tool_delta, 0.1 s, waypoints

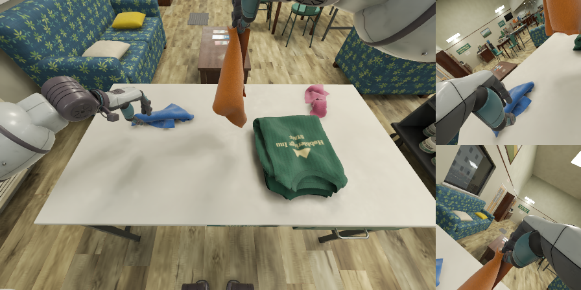R 58 181 508, -13 88 45, -22 -47 86, 0, tips 21 48 154, 31 64 155, 6 61 153. L -288 481 472, 7 98 17, -34 18 -92, 26, tips 21 -35 153, 30 -81 155, 6 -81 155. Base. Head 0 55. Camera 1422, 0 82 57, 100 0 0

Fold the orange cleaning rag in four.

R500501501500500500500t502519493i498486494m499498499 L500500501501500500499t500500500 B500500500 E500499
